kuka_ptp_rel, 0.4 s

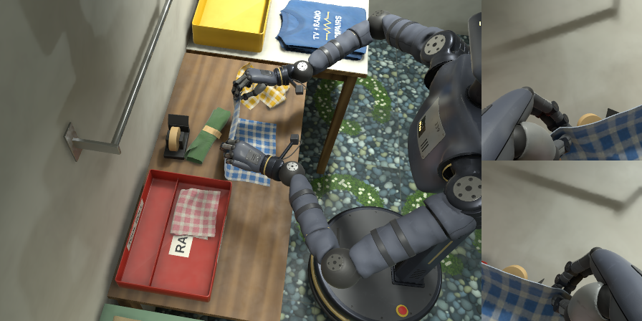R joints 37 58 -60 101 -37 -22 120, 632 -236 931, 62 38 -68, 74 -2 67, 0, tips 16 43 122, 23 56 124, 7 56 123, -10 43 56, -22 41 51. L joints 57 26 -86 94 -27 -48 112, 640 -26 933, 60 -43 -67, -74 2 -67, 0, tips 15 -43 122, 23 -56 124, 6 -55 123, -10 -43 56, -22 -42 51. Torso joints 708. Base. Camera 557 766 2099, 3 -54 -84, -99 -11 3

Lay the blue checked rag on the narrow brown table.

R: PTP_REL {A1 -5.65, A2 0.16, A3 3.93, A4 1.30, A5 -6.03, A6 0.41, A7 3.56}
L: PTP_REL {A1 -2.66, A2 0.40, A3 0.05, A4 2.02, A5 -3.09, A6 -2.25, A7 0.42}
